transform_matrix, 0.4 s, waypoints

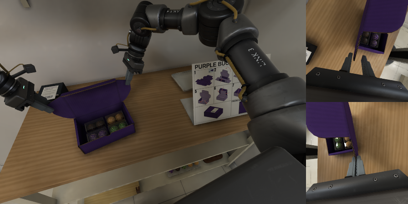R 641 -130 188, -4 40 -92, 100 9 0, 2. L 610 193 189, 4 -41 -91, -100 -10 0, 28. Base. Head -24 46. Camera 123 -33 581, 64 -28 -72, -40 -91 0
right matrix: -0.082 0.996 -0.036 0.641 0.912 0.090 0.399 -0.130 0.401 0.000 -0.916 0.188; gripper: 0.002
left matrix: 0.091 -0.995 0.040 0.610 -0.907 -0.099 -0.408 0.193 0.410 0.001 -0.912 0.189; gripper: 0.028
base: 0.000 0.000 0.000
head: -0.417 0.803

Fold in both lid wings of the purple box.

right matrix: -0.082 0.996 -0.036 0.641 0.911 0.090 0.404 -0.130 0.405 0.000 -0.914 0.187; gripper: 0.000
left matrix: 0.092 -0.995 0.040 0.610 -0.907 -0.100 -0.408 0.193 0.410 0.002 -0.912 0.189; gripper: 0.000
head: -0.414 0.802
